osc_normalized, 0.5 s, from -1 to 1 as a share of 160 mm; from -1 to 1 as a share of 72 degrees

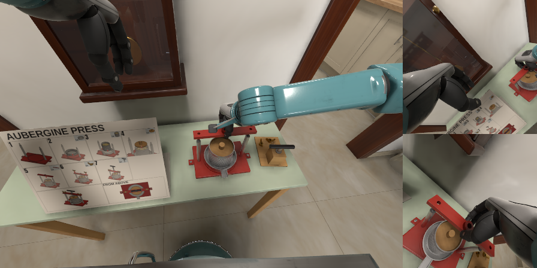R 480 -93 194, 0 0 -100, 100 9 0, 22, tips 15 28 125, 21 65 125, 4 66 126. L 399 125 452, 0 0 -100, -100 0 0, 32, tips 15 -23 125, 21 -70 126, 4 -70 125. Base. Head -2 52. Camera 149 -3 601, 62 -2 -79, -4 -100 0

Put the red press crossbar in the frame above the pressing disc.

[0.001, 0.005, -0.054, -0.015, 0.008, 0.006, 0.84, 0.000, 0.000, 0.000, 0.000, 0.000, 0.000, 0.000, 0.000, 0.000, 0.000, 0.000, 0.000, 0.000, 0.000, 0.000, 0.33, 0.000, 0.000, 0.000, 0.000, 0.000, 0.000, 0.000, 0.000, 0.000, 0.000, 0.000, 0.000, 0.000, 0.000]
